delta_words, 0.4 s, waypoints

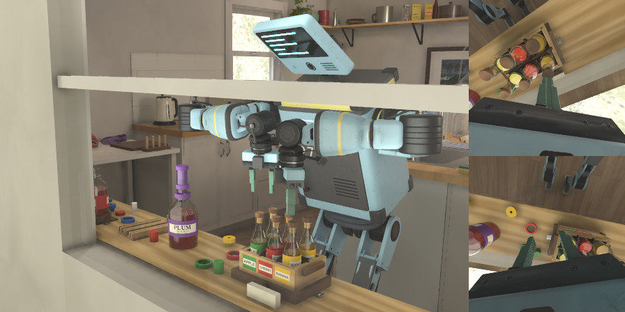R 90 366 1481, 5 99 10, 93 -1 -36, 48. L 151 369 1250, 0 100 -1, 6 -1 -100, 0. Base. Camera 599, 0 18 98, 100 0 0

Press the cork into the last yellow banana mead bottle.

R right 0 L right 6 down 23 B500500500
